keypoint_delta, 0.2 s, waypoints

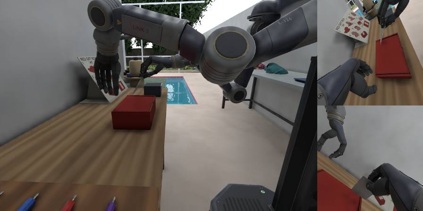R -66 102 750, -69 72 -3, -72 -69 -3, 0, tips 15 45 123, 21 56 125, 4 55 125, -12 51 121, -27 54 110. L -152 123 541, 4 100 -8, 41 -9 -91, 36, tips 15 -21 125, 21 -72 126, 4 -73 126, -12 -73 122, -27 -76 109. Base. Camera 1064, 0 32 95, 100 1 0

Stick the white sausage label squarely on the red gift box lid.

R487504458497497501497496501t501508497i500494498m500497498l500500500 L500500500502500496498500504t500500500i500500500m500500500r500500500l500500500 B500500500
